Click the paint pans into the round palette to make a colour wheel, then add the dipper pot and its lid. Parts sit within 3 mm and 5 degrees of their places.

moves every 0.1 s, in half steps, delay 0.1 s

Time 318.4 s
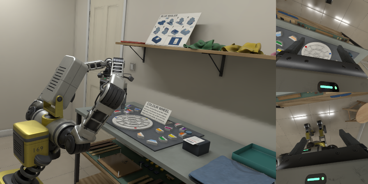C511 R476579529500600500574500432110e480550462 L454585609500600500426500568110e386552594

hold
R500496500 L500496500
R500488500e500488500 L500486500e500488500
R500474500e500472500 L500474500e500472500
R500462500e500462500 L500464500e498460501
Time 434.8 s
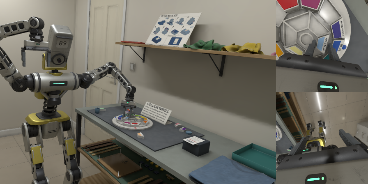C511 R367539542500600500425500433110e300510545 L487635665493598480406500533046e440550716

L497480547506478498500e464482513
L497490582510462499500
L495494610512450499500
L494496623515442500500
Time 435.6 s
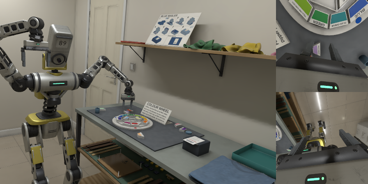C511 R367539542500600500425500433110e300510545 L484634707501600497406500465051e425539718

L497530555507474502500
L500520527504488501500e506514505
Le501510504
hold
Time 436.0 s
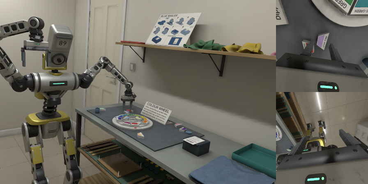C511 R367539542500600500425500433110e300510545 L484638715500600500412500453051e426541719

L499498498500500500500
L499502498
L501516498
L501528498500498500500
L502526499
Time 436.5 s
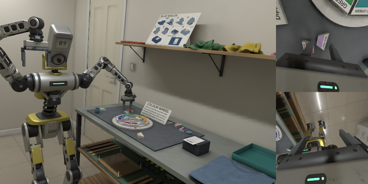C511 R367539542500600500425500433110e300510545 L484640715500600500412500453051e427542719

L500518500
L500510500
hold
hold
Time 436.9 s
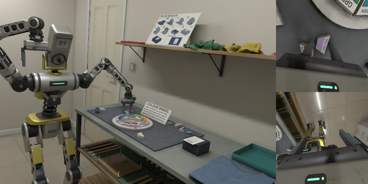C511 R367539542500600500425500433110e300510545 L484644715500600500412500452051e429543719

L500500500500500500460
L500500500500500500460
L500500500500500500460
L499500498500500500490
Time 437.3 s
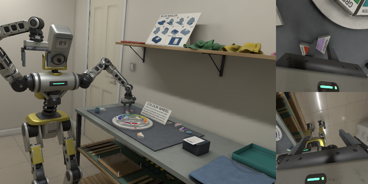C511 R367539542500600500425500433110e300510545 L484644715500600500412500452032e429543719

L499500498500500500490
L500500500500500500490
hold
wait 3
L500476500
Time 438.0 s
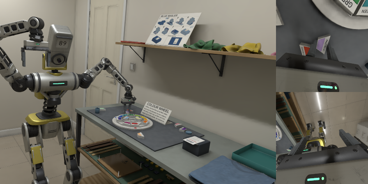C511 R367539542500600500425500433110e300510545 L484644715500600500412500452032e429543719

L501454496
L502448477500498500500
L503454453500496500500
L506466421500492500500
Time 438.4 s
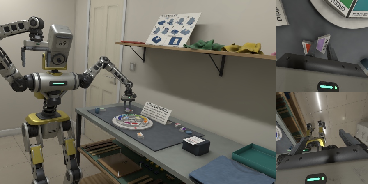C511 R367539542500600500425500433110e300510545 L485635711501600500413501452032e426538718

L508478393500490500500
L508490379500488500500
L509498374498488501500e551504481
L509500374498488501500e557516481
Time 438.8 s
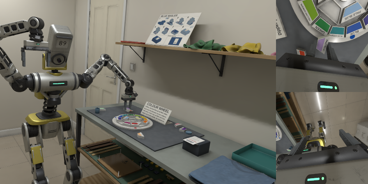C511 R367539542500600500425500433110e300510545 L486631688501600501417501445032e434535713

L510500376500488500500e564524477
L509502381500488500500
L509504389498488501500
L506506415498490499500
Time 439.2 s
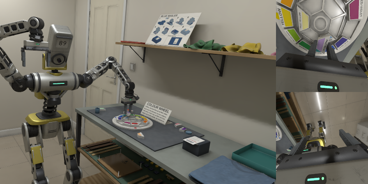C511 R367539542500600500425500433110e300510545 L488631662500600501421500438032e448542708

L505508444499492498500
L502514472
L502520491
L500514500
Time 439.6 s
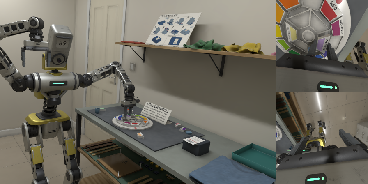C511 R367539542500600500425500433110e300510545 L489634651500600501424501435032e454548706

hold
hold
L500510500
L500522500
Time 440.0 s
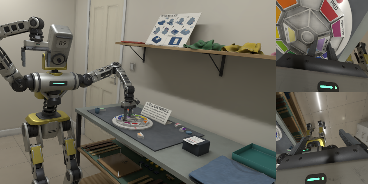C511 R367539542500600500425500433110e300510545 L489635651501600500424501435032e454549706

L501522502
L501518502
L500520500
L499522498
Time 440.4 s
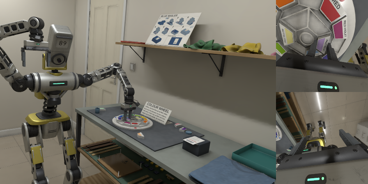C511 R367539542500600500425500433110e300510545 L489640651500600500424501435032e456551705

L500524500
L500532500
hold
L500530500
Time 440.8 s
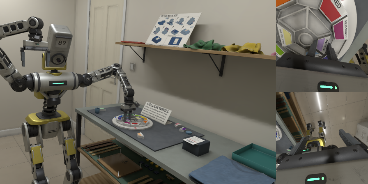C511 R366539542501600500426500433110e300510545 L489640651501600500424501435032e456551705

L500514500
L500498500
L500496500
hold
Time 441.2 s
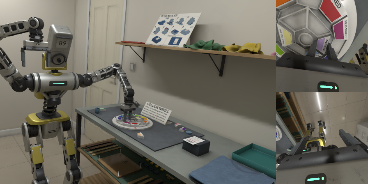C511 R367539542500600500425500433110e300510545 L489640651501600500424501435032e456551705

hold
hold
L500494500500502500510
L500494500501502502508
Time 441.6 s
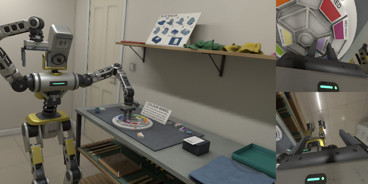C511 R367539542500600500425500433110e300510545 L489640651501600500424501435042e456551705

L500496500501500502500
hold
hold
hold
L500480500
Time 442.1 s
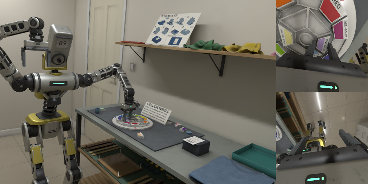C511 R367539542500600500425500433110e300510545 L489640651500600501424500435040e456551705

L499462502500500500516
L500464523
L499478548
L501488581
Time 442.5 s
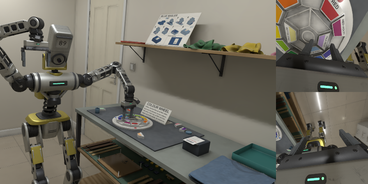C511 R367539542500600500425500433110e300510545 L489633655500600501424501435056e451544707

L500494606
L500496623
L500498627
L502500627
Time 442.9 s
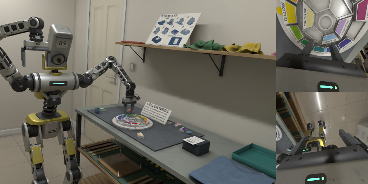C511 R367539542500600500425500433110e300510545 L489632678500600500424500435056e438536711

L502500627e455504526
L500500627500502500500
L499502625
L500510621
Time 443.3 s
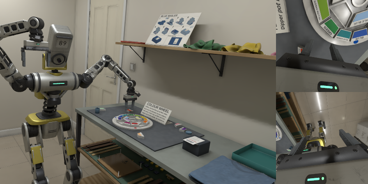C511 R367539542500600500425500433110e300510545 L489632706500600500424500435056e429538716

L501520610
L499528584
L500530556
L502518527
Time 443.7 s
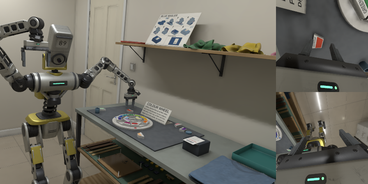C511 R367539542500600500425500433110e300510545 L489637727500600500424500435056e429544719

L500506508
L500500500
hold
L502502499
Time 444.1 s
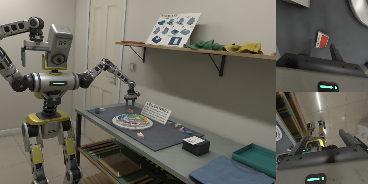C511 R367539542500600500425500433110e300510545 L489638729500600500424500435056e429544719

L501514498500498500500
L501528498
L501528498
L502518499
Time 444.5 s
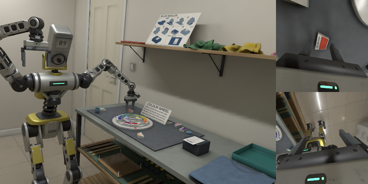C511 R367539542500600500425500433110e300510545 L489643729500600500424500435056e431546719

L500508500
hold
hold
L500500500500500500460
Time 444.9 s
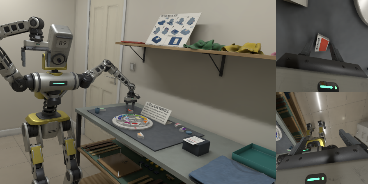C511 R367539542500600500425500433110e300510545 L489644729500600500424500435056e432547719

L500500500500500500460
L500500500500500500462
hold
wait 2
L500476500
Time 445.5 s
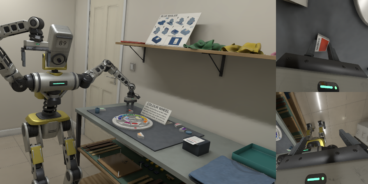C511 R367539542500600500425500433110e300510545 L489644729500600500424500435037e432547719

L501454498
L506448479500510500500
L513456452500524500500e493486496
L523466422500540500500
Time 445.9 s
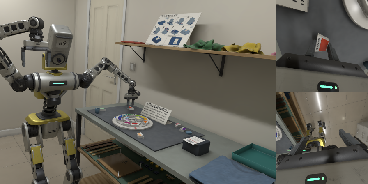C511 R367539542500600500425500433110e300510545 L491634724500600500419500441037e429542719

L532478395500552500500
L536490381501560502500
L537498377498562501500
L537500377498562501500
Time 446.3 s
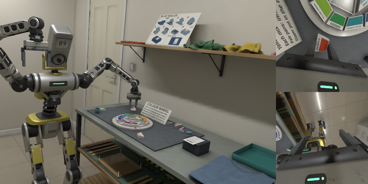C511 R367539542500600500425500433110e300510545 L499631699500600500402500481037e436543716

L537500377500562500500
L537500377500562500500e565550479
L536502375498562501500e566564477
L539500376498562499500e568572468
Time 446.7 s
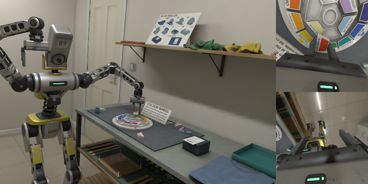C511 R367539542500600500426500433110e300510545 L506631672499600500404499528037e450553711

L537500379499562498500
L535502384500560500500
L533504392500554500500
L525506416500542500500
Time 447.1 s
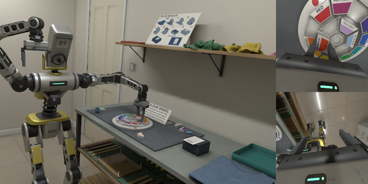C511 R367539542500600500425500433110e300510545 L514631647500600500426500567037e465573699

L515508444499528498500
L507514473
L502520491500504500500
L500516500
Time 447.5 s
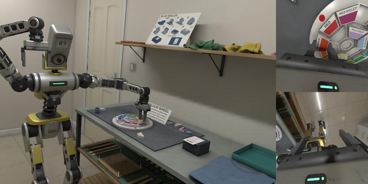C511 R367539542500600500425500433110e300510545 L516634639500600500435500576037e468580693

hold
hold
hold
L500510500
L500522500
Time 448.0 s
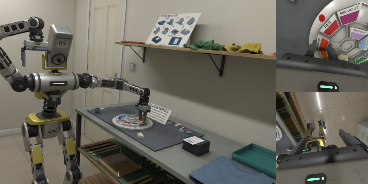C511 R367539542500600500425500433110e300510545 L516635639500600500435500576037e468580693

L500522500
L500518500
L500518500
L500522500
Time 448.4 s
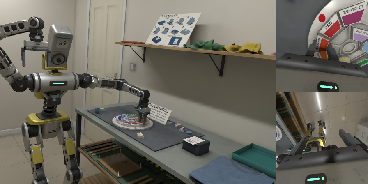C511 R367539542500600500425500433110e300510545 L516640639500600500435500576037e468581693

L500524500
L500534500
L500534500
L500530500501500502500
